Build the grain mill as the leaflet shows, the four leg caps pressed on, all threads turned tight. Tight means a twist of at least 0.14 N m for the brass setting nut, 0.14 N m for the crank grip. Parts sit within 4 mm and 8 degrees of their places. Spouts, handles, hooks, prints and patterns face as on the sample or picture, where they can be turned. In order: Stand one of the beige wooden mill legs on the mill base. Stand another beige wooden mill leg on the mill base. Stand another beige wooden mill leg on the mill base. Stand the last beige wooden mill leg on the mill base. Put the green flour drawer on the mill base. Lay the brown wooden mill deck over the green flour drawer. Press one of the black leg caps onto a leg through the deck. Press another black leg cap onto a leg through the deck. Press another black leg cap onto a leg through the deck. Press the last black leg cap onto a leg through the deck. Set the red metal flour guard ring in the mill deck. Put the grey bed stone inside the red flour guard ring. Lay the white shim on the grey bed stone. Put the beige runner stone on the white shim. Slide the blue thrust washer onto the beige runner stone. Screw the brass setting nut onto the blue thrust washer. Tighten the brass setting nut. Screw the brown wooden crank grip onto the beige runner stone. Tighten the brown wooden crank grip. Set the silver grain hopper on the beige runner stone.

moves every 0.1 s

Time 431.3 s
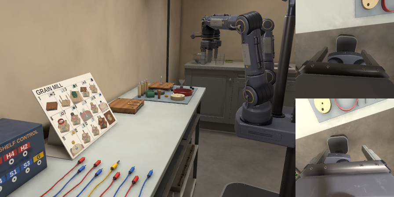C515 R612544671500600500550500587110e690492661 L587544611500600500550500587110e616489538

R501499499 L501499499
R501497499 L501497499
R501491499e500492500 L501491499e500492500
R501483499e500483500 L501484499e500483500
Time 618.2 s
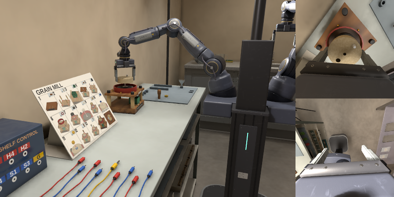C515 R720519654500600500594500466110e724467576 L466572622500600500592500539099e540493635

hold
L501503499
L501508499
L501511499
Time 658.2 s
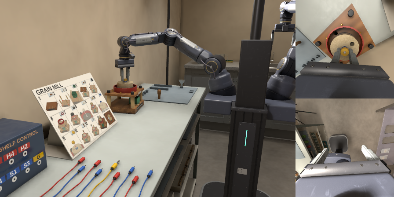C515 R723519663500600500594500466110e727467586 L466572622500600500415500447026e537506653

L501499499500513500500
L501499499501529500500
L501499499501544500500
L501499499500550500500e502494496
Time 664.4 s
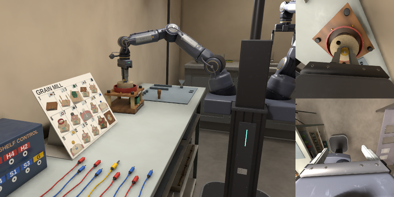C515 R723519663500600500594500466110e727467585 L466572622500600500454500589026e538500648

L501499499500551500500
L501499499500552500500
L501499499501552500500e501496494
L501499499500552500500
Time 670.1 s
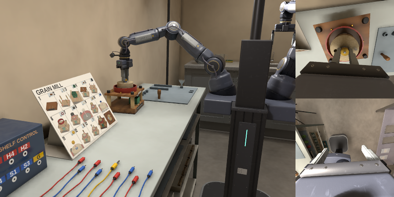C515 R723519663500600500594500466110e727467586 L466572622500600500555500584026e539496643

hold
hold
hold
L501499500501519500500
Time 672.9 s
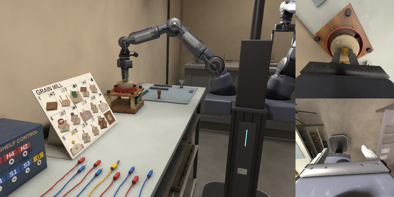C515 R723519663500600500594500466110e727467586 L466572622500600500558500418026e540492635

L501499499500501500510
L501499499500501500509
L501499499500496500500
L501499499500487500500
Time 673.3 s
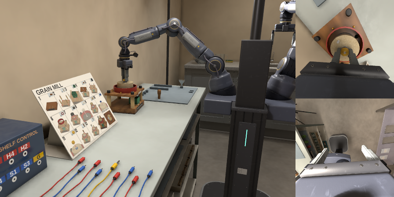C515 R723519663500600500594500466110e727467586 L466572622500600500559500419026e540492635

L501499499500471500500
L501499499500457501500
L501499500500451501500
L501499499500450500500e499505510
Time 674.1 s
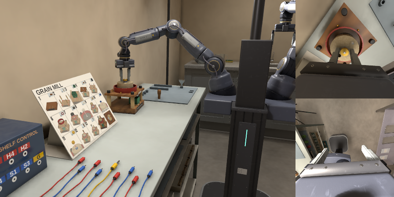C515 R723519663500600500594500466110e727467585 L466572622500600500589500546035e539495640

L501499499500449500500
L501499499500449500500
L501499499500450500500
L501499499500448500500e498508510
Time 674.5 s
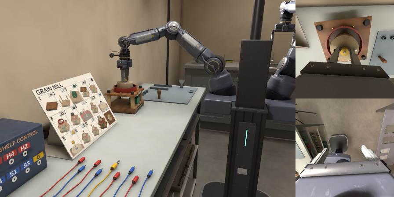C515 R723519663500600500594500466110e727467585 L466572622500600500533500594035e539496643

L501499499500448500500
L501499499500449500500
L501500499500449500500
L501499499500452501481
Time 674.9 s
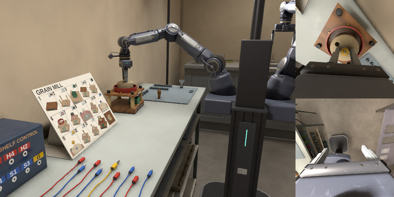C515 R723519663500600500594500466110e727467585 L466572622501600500467501594035e538500647

L500499499500470501500
hold
L501499499501503500500
L501499499501512500500
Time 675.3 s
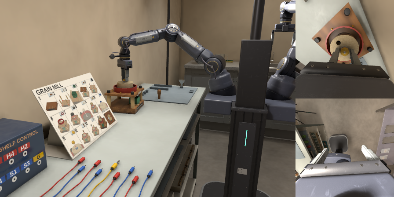C515 R723519663500600500594500466110e727467585 L466572622500600500447500585035e538500648

L501499499500527500500
L501499499500540500500
L501499499500545500500e501497496
L501499498500547500500
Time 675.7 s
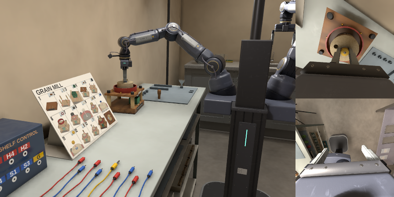C515 R723520663500600500594500466110e727467586 L466572622500600500502500600027e539498646

L501499499500548500500
L501499499500547500500
L501499499500546500500
L501499499500548500500
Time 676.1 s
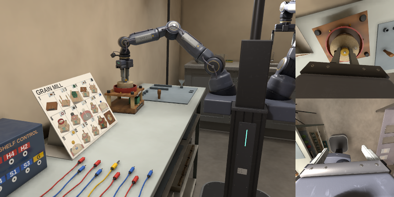C515 R723519663500600500594500466110e727467586 L466572622500600500565500576027e539496643

L501499499500549500500
L501499500500548500500
L501499500500548500500
L501499500501544500500e501497497
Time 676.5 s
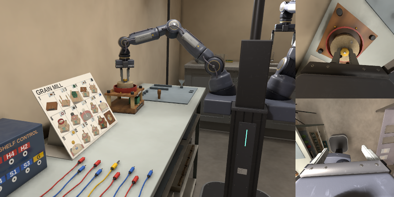C515 R723519663500600500594500466110e727467586 L466572622500600500599500516026e539494639

L501499499501528500500
hold
hold
hold
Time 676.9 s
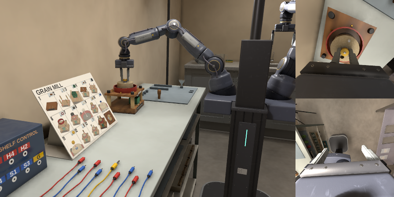C515 R723520663500600500594500466110e727467585 L466572622500600500600500500026e539494639

L501499499500518500500
L501499499500535500500
L501499499500542500500
L501499499500539501500
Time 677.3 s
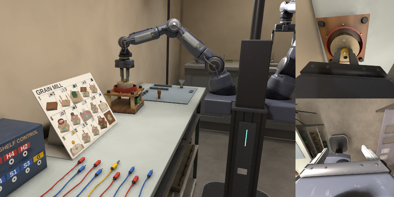C515 R723519663500600500594500466110e727467585 L465572622500600500589500454025e539493637

L501499499500525501500
hold
hold
hold
L501499499500501500510
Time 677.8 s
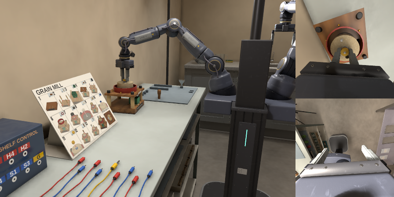C515 R723519663500600500594500466110e727467585 L465572622500600500581500442025e540492636

hold
L501499499500496500500
L501499499500488500500
L501499499500472500500
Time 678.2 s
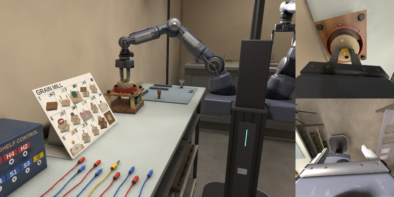C515 R723519663500600500594500466110e727467585 L466572622500600500588500453035e540493637

L501499500500458500500
L501499500500451500500
L501499499501450500500
L501499499501449500500
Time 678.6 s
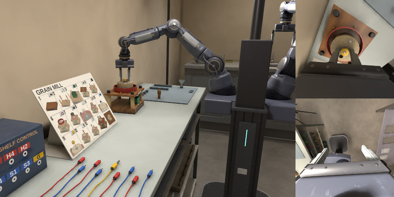C515 R723519663500600500594500466110e727467585 L466572622500600500597500523035e539494639

L501499499500449500500e499506510
L501499499500449500500
L501499500500449500500
L501500499500449500500
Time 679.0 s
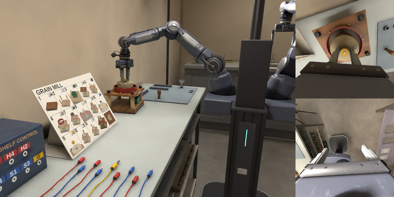C515 R723519663500600500594500466110e727467585 L466572622500600500554500584035e539496643

L501499499500449500500
L501499499500449500500
L501499499500449500500
L501499499500449500500e499508509
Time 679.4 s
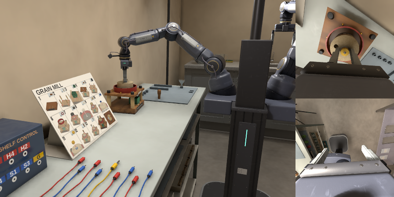C515 R723519663500600500594500466110e727467585 L466572622500600500481500598035e539498646

L501499499500448500500
L501499499500449500500
L501499499500452500481
L501499499500470500500
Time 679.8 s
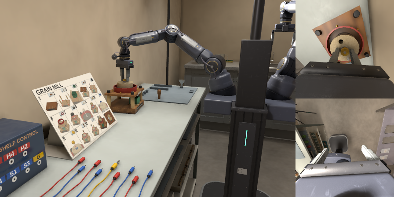C515 R723519663500600500594500466110e727467585 L466572622501600500422501562035e538501649

hold
L501499499501503501500
L501499499500513501500
L501499499500528500500
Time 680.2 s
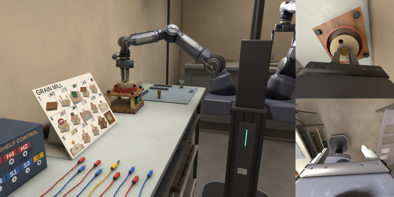C515 R723519663500600500594500466110e727467585 L466572622500600500428500569026e538501649

L501499499500541500500e500497496
L501499498500547500500
L501499499500547500500
L501499499500546500500
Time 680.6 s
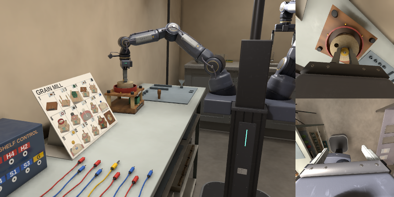C515 R723519663500600500594500466110e727467585 L466572622500600500486500599026e539499646

L501499499500546500500
L501499499500548500500
L501499499500548500500
L500499499500548500500e500497495
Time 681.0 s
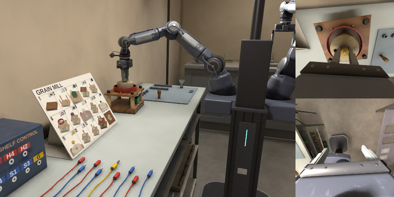C515 R723519663500600500594500466110e727467586 L466572622500600500552500585026e539496643

L500499499500547500500
L501500499500549500500
L501499499500545500500
L501499499500529500500
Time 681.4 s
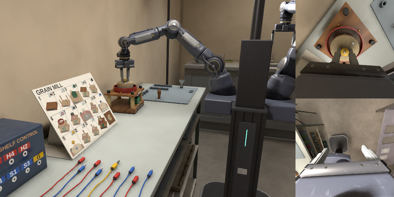C515 R723519663500600500594500466110e727467586 L466573622500600500593500535025e539495641

L501499500500511500500
hold
hold
L501499500500518500500
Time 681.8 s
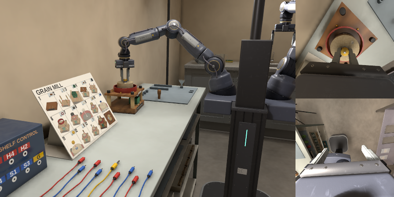C515 R723519663500600500594500466110e727467586 L466573622500600500595500532024e539495640

L501499500500535500490
L501499499501543500490
L501499499501541500500
L501499499500526500500
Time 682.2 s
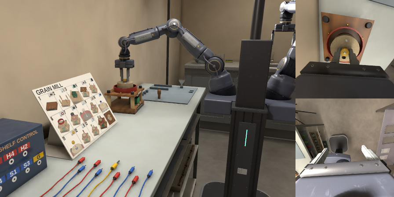C515 R723519663500600500594500466110e727467586 L466573622500600500597500474026e539493638

hold
hold
hold
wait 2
L501499499500517500500
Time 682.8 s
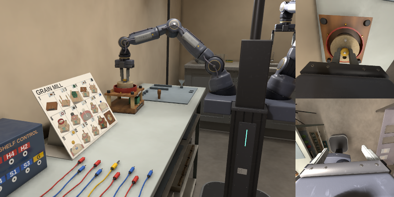C515 R723519663500600500594500466110e727467585 L466573622500600500595500468025e539493637

L501499499500535500500
L501499499500541500500e501498497
L501499499500540500500
L501499499500527500500
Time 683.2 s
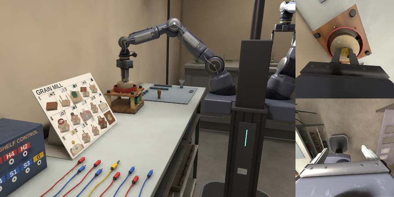C515 R723519663500600500594500466110e727467586 L466573622500600500564499423026e540492636

hold
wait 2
L502499499500501500510
L502499499500500500509
L501499499501496500500
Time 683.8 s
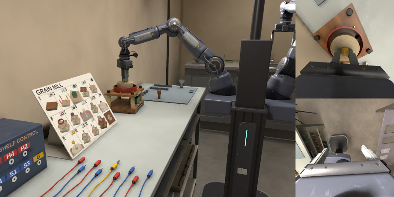C515 R723519663500600500594500466110e727467585 L465573622500600500561500421026e540492635

L501499499501488500500
L501499499500471500500
L501499500500456500500
L501500500500450500500
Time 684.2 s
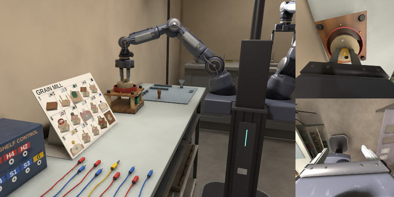C515 R723519663500600500594500466110e727467585 L466573622500600500587500450035e540493637

L501499499500449500500
L501499499500448500500
L501499499500449500500
L501500499500449500500e499506510
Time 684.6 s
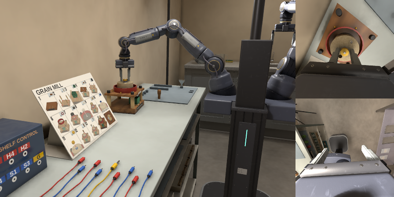C515 R723519663500600500594500466110e727467585 L466573622500600500595500532035e539494639

L501499499500448500500
L501499500500449500500
L501499499500448500500
L501499499500448500500
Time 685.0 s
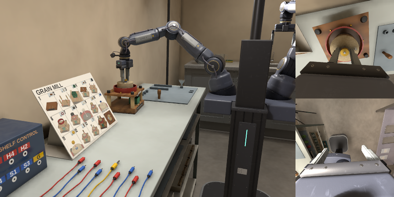C515 R723519663500600500594500466110e727467585 L466573622500600500546500589035e539496643

L501499499500449500500
L501499499500449500500e499507509
L501499499500449500500
L501499499500450500500
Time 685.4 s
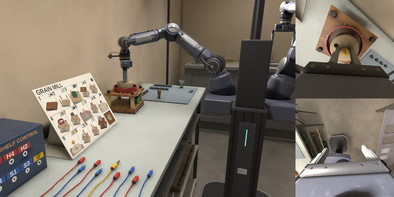C515 R723519663500600500594500466110e727467585 L466573622500600500472500596035e539499646

L501499499500452500481
L501499499500470500500
hold
L501499499501503501500
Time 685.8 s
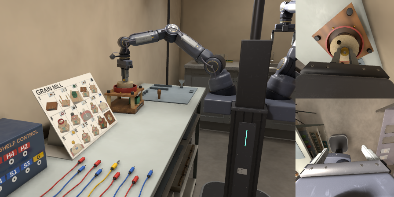C515 R723519663500600500594500466110e727467585 L466573622500600500441500581026e538500648

L501499499501512501500
L501499499500527500500
L501499499500540500500e500498496
L501499498500546500500
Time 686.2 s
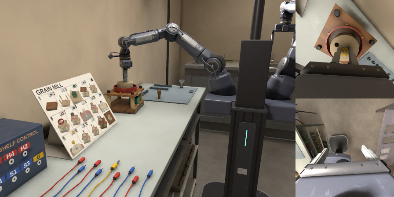C515 R723520663500600500594500466110e727467585 L466573622500600500480500598026e539499647

L501499499500547500500
L500499499500549500500
L501499499500548500500
L501499499500547500500
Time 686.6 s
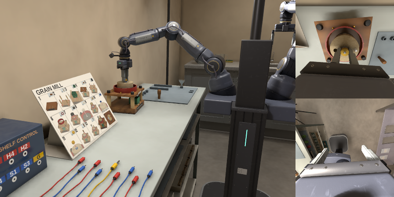C515 R723519663500600500594500466110e727467586 L466573622500600500547500588025e539497644

L501499499500548500500
L500499499500549500500
L501499500500549500500e501497496
L501499499500547500500
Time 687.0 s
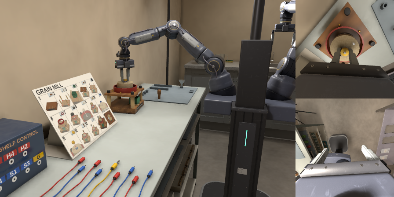C515 R723519663500600500594500466110e727467586 L466573622500600500594500535025e539495641

L501499499500544500500
L501499500501528500500
hold
hold
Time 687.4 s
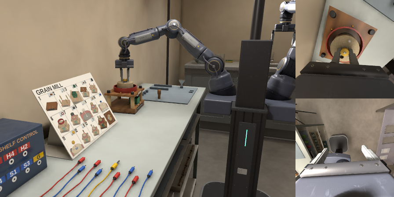C515 R723519663500600500594500466110e727467586 L465573622500600500600500504026e539494639

hold
L501499499500518500500
L501499499500535500500
L501499499500542500500
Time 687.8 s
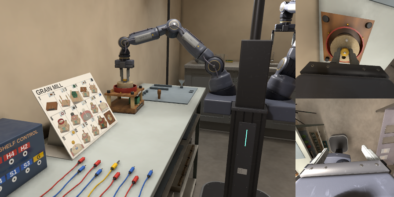C515 R723519663500600500594500466110e727467586 L465573622500600500596500472026e539494638

L501499499500540500500
L501499499500524500500
L501499499500510500500
hold
